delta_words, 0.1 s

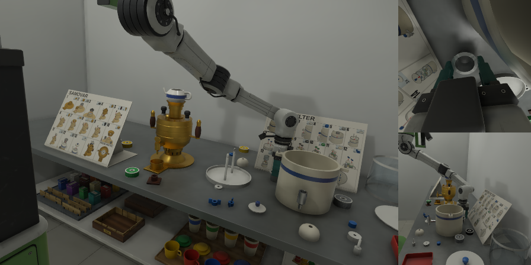R 366 423 963, 0 100 -1, -46 0 -89, 57. Base. Camera 469, 2 28 96, 100 -9 0

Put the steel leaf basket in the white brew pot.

R up 9 close 9
